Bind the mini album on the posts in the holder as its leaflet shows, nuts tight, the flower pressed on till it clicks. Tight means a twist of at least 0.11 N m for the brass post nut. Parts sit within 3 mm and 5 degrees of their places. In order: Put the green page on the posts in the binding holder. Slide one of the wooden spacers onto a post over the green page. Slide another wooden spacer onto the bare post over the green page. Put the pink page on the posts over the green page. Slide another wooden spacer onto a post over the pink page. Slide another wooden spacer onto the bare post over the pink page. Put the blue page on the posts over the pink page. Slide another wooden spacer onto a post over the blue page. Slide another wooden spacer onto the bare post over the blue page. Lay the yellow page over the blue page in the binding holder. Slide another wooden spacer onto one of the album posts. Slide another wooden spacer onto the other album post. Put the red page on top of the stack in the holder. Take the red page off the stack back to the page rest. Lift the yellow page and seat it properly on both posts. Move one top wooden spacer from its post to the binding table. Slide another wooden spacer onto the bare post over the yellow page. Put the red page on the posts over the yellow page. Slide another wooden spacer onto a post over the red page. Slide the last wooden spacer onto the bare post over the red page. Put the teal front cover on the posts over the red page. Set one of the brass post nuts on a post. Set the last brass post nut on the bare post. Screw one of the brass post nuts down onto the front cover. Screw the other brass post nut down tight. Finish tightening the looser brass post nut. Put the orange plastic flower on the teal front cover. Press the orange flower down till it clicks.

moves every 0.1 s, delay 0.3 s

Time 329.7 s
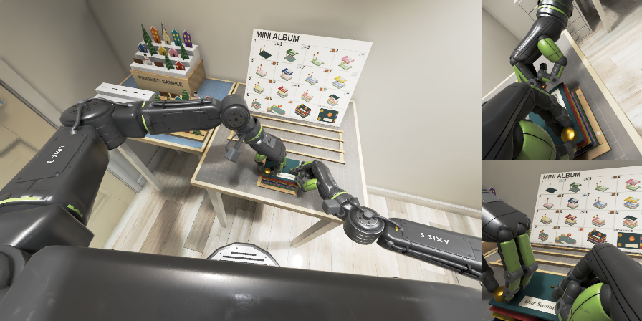C557 R539623318438565543523462590000t521544580i517551625m506544574r490540566l478539560e628580243 L519621318499600500402499522013t516467624i524437625m506440624r490460560l479461554e423571313 E505557

L500499499500555500500t499492498r500499499l500499499e552487504
L499499499500555500500
L499499499500555500500e552488497
L498499499500555501500
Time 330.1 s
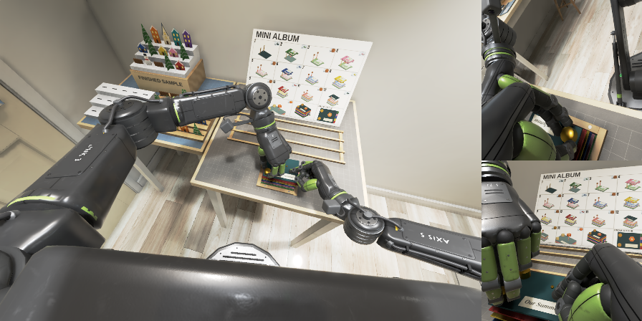C557 R539623318438565543523462590000t521544580i517550625m506544574r490540566l478539560e628580243 L519621318500600501450499587013t516467623i524437625m506440624r490459557l479460552e440571316 E505557

L498499499500554501500
L498499499500538501500t501493498r499499499l500499500
L499499499500516501500t501495499i499504499m500503499
Lt502495499
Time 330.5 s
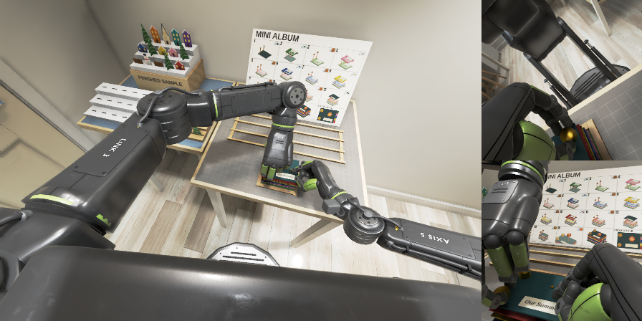C557 R539623318438565543523462590000t521544580i517550625m506544574r490540566l478539560e627580243 L519621318501600500521499598013t515466624i524437625m506439624r490458556l478459551e461566316 E505557

Lt502493498i499505499m500503499
L499499500
Lt501497499i500502499m500501499
L499499500500499499500t500501500i500499500m500499500
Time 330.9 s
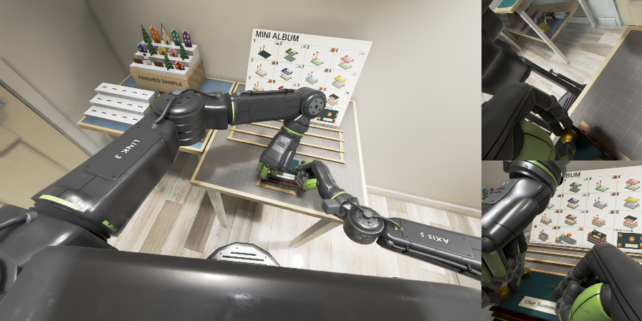C557 R539623318438565543523462590000t521544580i517550625m506544574r490540566l478539560e627580243 L519621318500600500562500578014t515468624i524438625m506439624r489457556l478458551e468565314 E505557

L499499500500483499500t500503500i500497500m500497500e491499503
L499500500500460499500t500504500i500496500m500497500
L499500500500448499500
L499499500499445500500i500499500m500499500e456510506
L500498500499444500500i500501500
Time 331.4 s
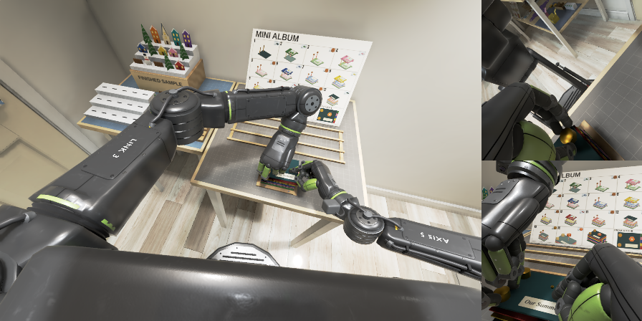C557 R539623318438565543523462590000t521544580i517550625m506544574r490540566l478539560e627580243 L519621318500600500547500588018t515470624i524436625m506437624r489457556l478458551e466565315 E505557

Ri499504501 L500498500500444499500e447506501
L499498500500444499500
L499498499499444498500e447500495
Ri499505501 L500498499499448498500i499502500
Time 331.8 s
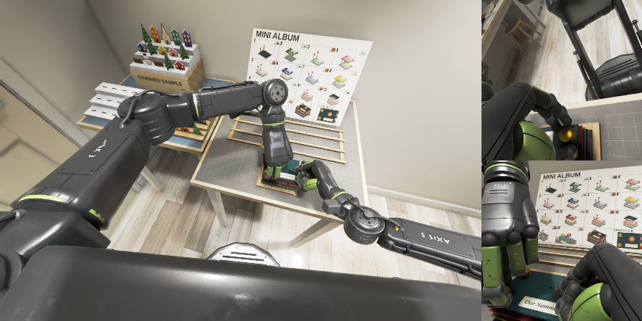C557 R539623318438565543523462590000t521544580i517550625m506544574r490540566l478539560e627580243 L519621318499600500478499597022t514472624i524434625m506435624r489457556l478458551e449569317 E505557

L500497499499454498500
L499498500499458498500
L499499499499460499500i500502499e481503494
L499499498500461500500e488522491
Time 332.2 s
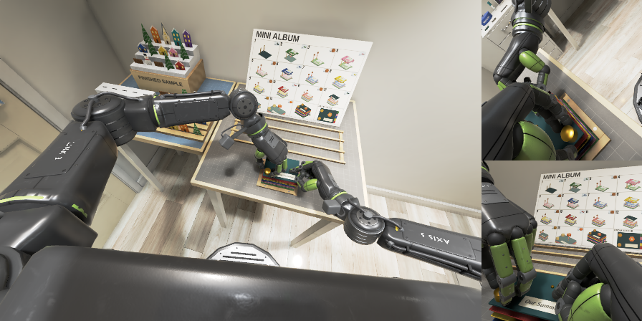C557 R539623318438565543523462590000t521544580i517551625m506544574r490540566l478539560e628580243 L519622319499600500410499543022t514472624i524434625m506435624r489457556l478458551e428569315 E505557

Ri499504501 L499499498500459500500e496539488
L499499499500453500500i500499500e507552484
L499499500500447500500t501496501i500502501m500503501r501503510l501503509e520548486
Ri499502500 L499498500501445500500
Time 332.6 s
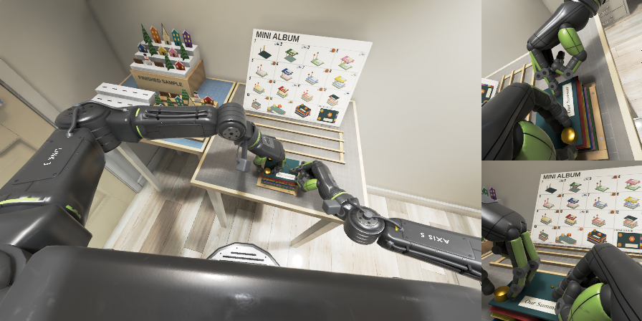C557 R539623318438565543523462590000t521544580i517551625m506544574r490540566l478539560e628580243 L519622318499600500400499491022t514472624i524436625m506435624r489457556l478458551e419572312 E505557

L499499500501459500500t500496500i500503500m500503500
L500500499500500500500t501497499i500500499m500500499l500500501
Ri500501500 L500500500500537501500t501492497i500501499m500501499r500499498l500500498
L499499501501549500500t502489496i499503499m500503499r500500497l501500497
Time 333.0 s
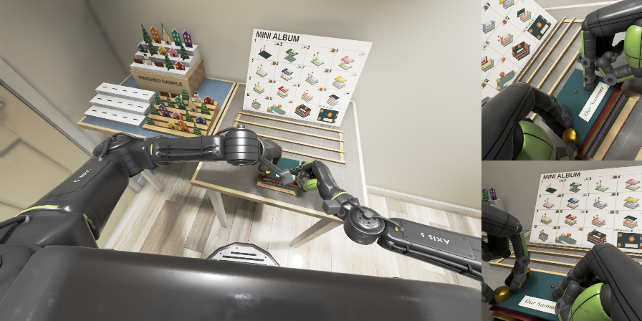C557 R539623318438565543523462590000t521544580i517551625m506544574r490540566l478539560e628580243 L519621318501600500440500420018t514470625i524438625m506438625r490460565l479461559e427590307 E505557

L499499501500549500500m500503499e481472508
L500499501500547499500t500490498i499505499m500503499r500500497l501499497
Ri499503500 L500498501500545499500t500491498
L500499501500545499500r500500497l500500498
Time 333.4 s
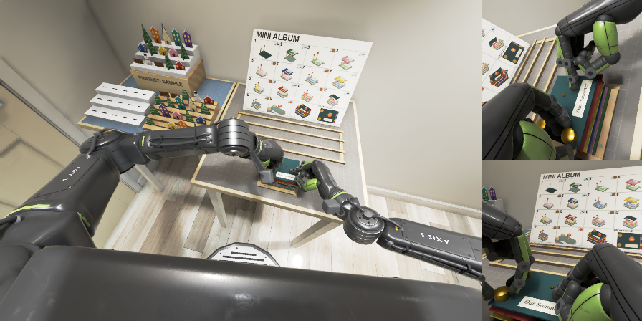C557 R539623318438565544523462590000t521544580i517550625m506544574r490540566l478539560e628580243 L519622318500600500410500457014t516468624i523437625m506440624r490460563l479461557e422587307 E505557

L501499500500546499500i499508498r500500497l500500498
L500499500500548500500m500502500l500500498
L500499499500552500500r499499497l500499498
Ri499504500 L500499499499555500500e546490509
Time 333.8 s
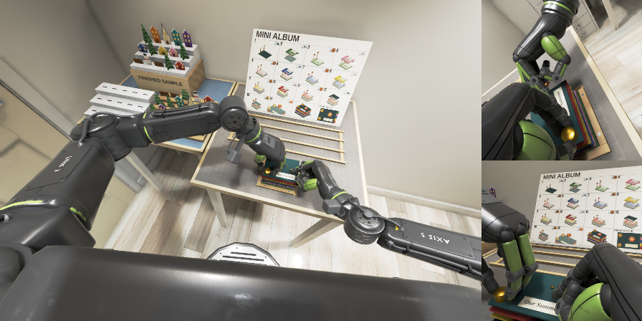C557 R539623318438565543523462590000t521544580i517550625m506544574r490540566l478539560e628580243 L519621319500600500403500524013t516466624i523436625m506441624r491460560l479460555e422578311 E505557

L500499499499555500500
L499499498500555500500t499492498m500502499r500499499l500499499
L498499498500555500500e550482500
L498499498501555500500e546469500
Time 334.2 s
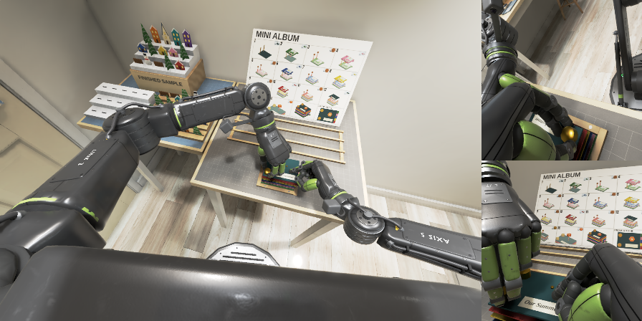C557 R539623318438565543523462590000t521544580i517550625m506544574r490540566l478539560e628580243 L519621318500600500449500586013t516466624i524436626m506441624r490459557l479459552e438576315 E505557

L498499499501554500500r500498499e542470497
Ri499504501 L498499499500549500500
L497499500500529500500
Ri499504500 L497499500500510500500
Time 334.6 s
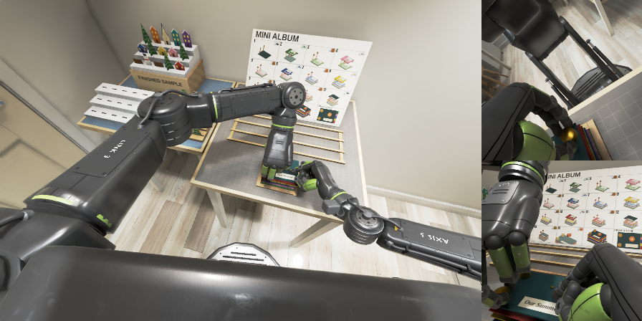C557 R539623318438565543523462590000t521544580i517550625m506544574r490540566l478539560e627580243 L519622318501600500520500598013t516467624i524437625m506441624r490458556l478459551e459568316 E505557

Ri499504501
Lt499492497i499506498
L499499500t499494498i500503499m500501499
Ri499503500 Lt500498500i500501500m500501500
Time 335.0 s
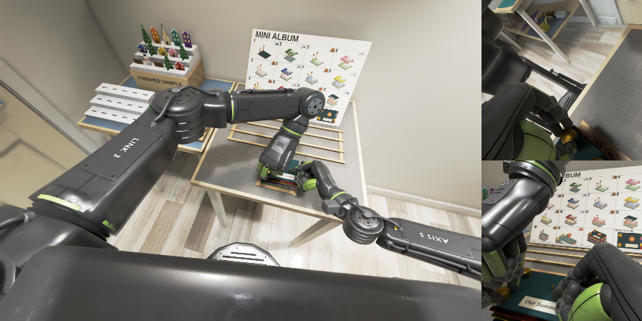C557 R539623318438565543523462590000t521544580i517551625m506544574r490540566l478539560e627580243 L519621318500600499562500578013t515468624i523438625m506440624r490457556l478458551e467564314 E505557

Lt501501500i500498500m500499500
Lt501503500i500496500m500497500
Lt501506500i500494500m500495500
Lt500507500i500494500m500492500r500501502l500501504
Lt500505500m500494501r500502506l500501503
Lr500502504l501502506
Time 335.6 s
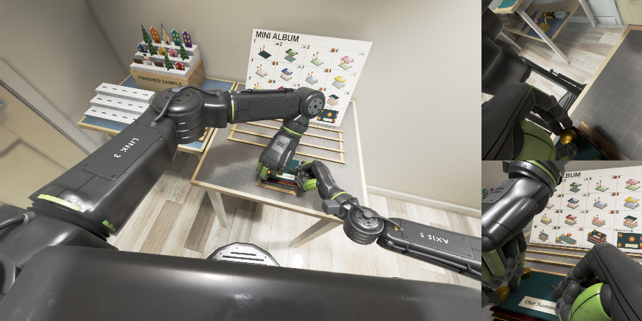C557 R539623318438565543523462590000t521544580i517550625m506544574r490540566l478539560e627580243 L519621318500600499562500578017t515469624i523437625m506438624r490457556l478458551e468564314 E505557

Ri499504501 Lr500502506l501501504
Lr500501505l500500503
L499498499l500500502
L499494499501498500500r500500502
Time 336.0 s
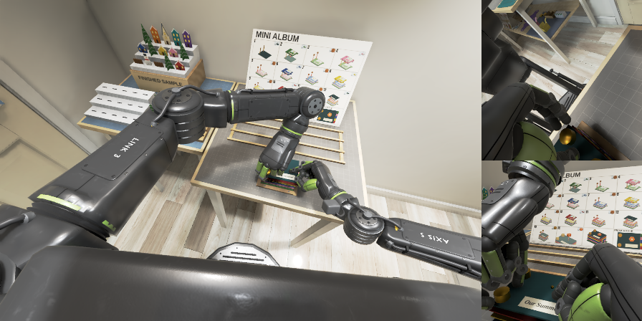C557 R539623318438565543523462590000t521544580i517550625m506544574r490540566l478539560e627580243 L519621318500600499562500578030t515476624i523431625m506430625r490459560l478460555e468564314 E505557

Ri499503500 L499490500501496500500
L499492500500490500500
L499496500500484500500e494499503
Ri499502500 L499499500500482500500e492500503
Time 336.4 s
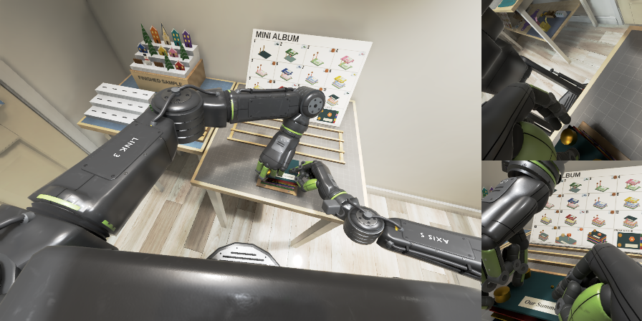C557 R539623318438565543523462590000t521544580i517551625m506544574r490540566l478539560e627580243 L519620318500600500561500579031t515476624i523431625m506430625r490460565l478461559e467563314 E505557

L498498500500482500500
Ri499503500 L499498499499482499500
L499498499499481499500
L499498500500481500500
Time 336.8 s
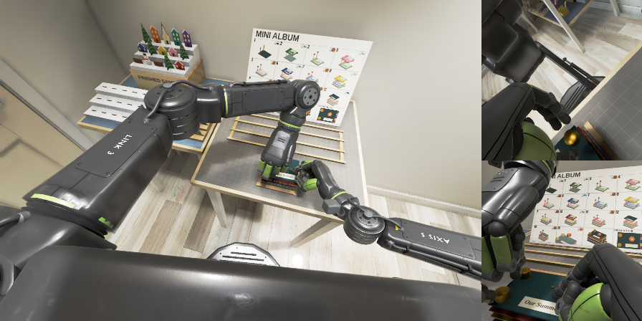C557 R539623318438565543523462590000t521544580i517550625m506544574r490540566l478539560e627580243 L519618318500600500547500588031t515476624i523431625m506430625r490460566l478461559e464562315 E505557

L499498500500482500500
L499498499500482500500e484500502
Ri499504500 L499498500500481500500
L498498500500481500500
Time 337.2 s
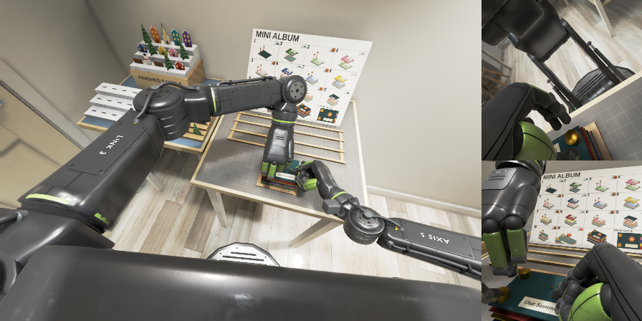C557 R539623318438565543523462590000t521544580i517550625m506544574r490540566l478539560e627580243 L519618318500600500516500599031t515476624i523431625m506430625r490460566l478461559e458564316 E505557

L498498499500482499500
L499498500500482499500
L499498500500482500500e484499501
L499498500500482500500
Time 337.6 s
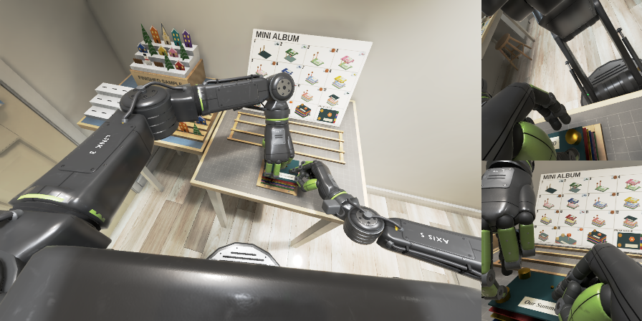C557 R539623318438565543523462590000t521544580i517550625m506544574r490540566l478539560e627580243 L519618319500600500491500600031t515476624i523431625m506430625r490460566l478461559e451565317 E505557

L499498500500481500500
Ri499504501 L498498500500481499500
L498498500500482499500
L499498500500482500500
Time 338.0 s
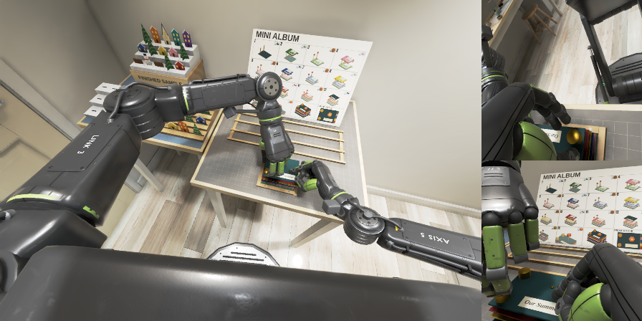C557 R539623318438565543523462590000t521544580i517550625m506544574r490540566l478539560e628580243 L519617319500600500461500592031t515476624i523431625m506430625r490460566l478461559e443565317 E505557

Ri499505501 L500498500500481500500e484496499
L499498500500482499500
L498498500500482499500
L498497499500482500500
